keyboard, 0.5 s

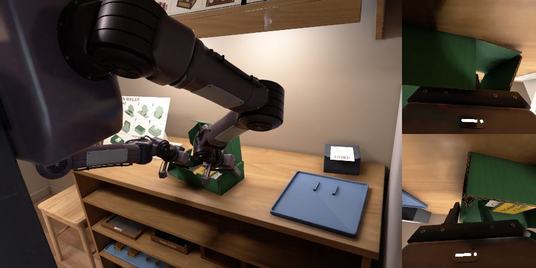R 55 524 939, 43 75 50, -85 15 50, 43. L -112 534 1071, 43 68 59, -81 1 59, 4. Base. Camera 1368, -4 35 94, 99 12 0

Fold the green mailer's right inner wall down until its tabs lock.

R> x1 L> d7 f1 w7 k1 e3 j1 x4
